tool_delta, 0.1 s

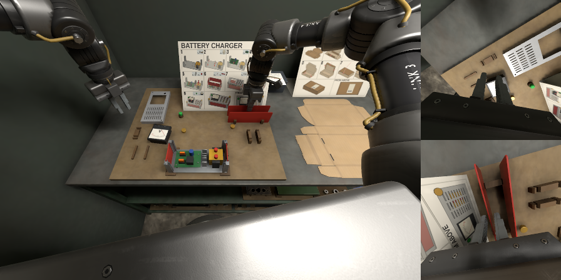R 183 467 517, 0 100 0, -1 0 -100, 16. L -329 377 413, 0 100 0, 68 0 73, 21. Base. Head -11 55. Camera 543, 0 82 57, 100 0 0

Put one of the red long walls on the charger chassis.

R500500500500500500484 L500500500 B500500500
